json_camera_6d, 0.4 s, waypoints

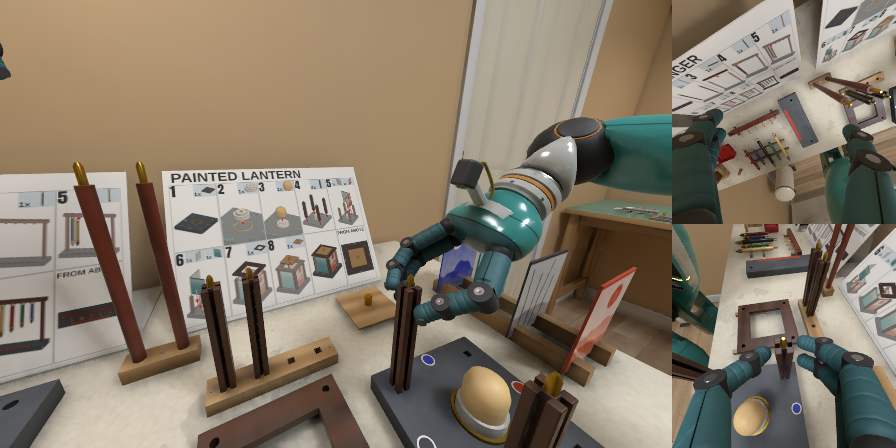R 83 78 241, -75 67 -3, -31 -30 90, 28, tips 0 -23 146, 12 22 146, -12 22 147. L -394 -152 211, 0 96 28, 100 2 -6, 126, tips 0 75 145, 12 -74 147, -12 -74 147. Base. Camera 292, 0 -96 -29
{"right": {"position": [0.083, 0.078, 0.241], "rotation": [-0.591, -0.683, -0.429, -0.308, -0.301, 0.903], "gripper": 0.028, "thumb": [0.000, -0.023, 0.146], "index": [0.012, 0.022, 0.146], "middle": [-0.012, 0.022, 0.147]}, "left": {"position": [-0.394, -0.152, 0.211], "rotation": [0.067, -0.278, 0.958, 0.998, 0.023, -0.064], "gripper": 0.126, "thumb": [0.000, 0.075, 0.145], "index": [0.012, -0.074, 0.147], "middle": [-0.012, -0.074, 0.147]}, "base": [0.000, 0.000, 0.000]}

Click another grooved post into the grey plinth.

{"right": {"position": [0.083, 0.059, 0.236], "rotation": [-0.591, -0.684, -0.429, -0.310, -0.299, 0.903], "gripper": 0.029, "thumb": [0.000, -0.023, 0.146], "index": [0.012, 0.023, 0.147], "middle": [-0.012, 0.023, 0.147]}, "left": {"position": [-0.394, -0.152, 0.211], "rotation": [0.067, -0.278, 0.958, 0.998, 0.023, -0.064], "gripper": 0.126, "thumb": [0.000, 0.075, 0.145], "index": [0.012, -0.074, 0.147], "middle": [-0.012, -0.074, 0.147]}, "base": [0.000, 0.000, 0.000]}
